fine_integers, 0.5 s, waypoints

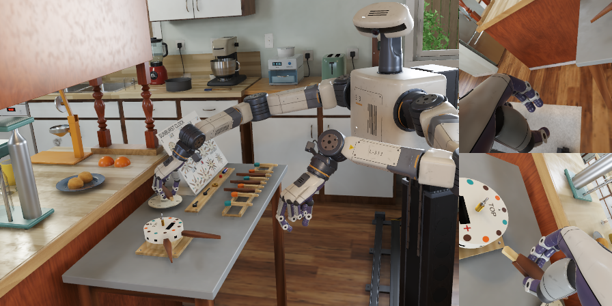R 739 -308 935, 0 -20 -98, 100 8 -1, 20, tips 15 29 124, 23 64 125, 6 64 125, -10 42 56, -22 42 51. L 502 271 1018, 0 0 -100, -100 -1 0, 32, tips 15 -24 124, 24 -70 125, 6 -70 125, -10 -40 66, -21 -39 59. Base. Camera 972 1362 1593, -26 -92 -30, -95 29 -8
73851,-30758,93460,20294,22064,-2170,1972,1499,2929,12428,2342,6398,12526,559,6403,12486,-1035,4198,5592,-2191,4154,5120,50181,27069,101799,-22310,22093,-23,3151,1486,-2360,12423,2410,-6995,12519,643,-7026,12546,-966,-3992,6616,-2103,-3872,5928,0,0,0

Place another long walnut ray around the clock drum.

77345,-31853,85696,22024,20371,-2347,500,1692,4731,11909,2184,5437,12243,603,5574,12178,-1010,4189,5592,-2151,4150,5114,50164,27060,101754,-22317,22105,-34,3203,1501,-2318,12428,2412,-6941,12518,645,-6955,12537,-971,-3992,6626,-2161,-3870,5931,4,0,0
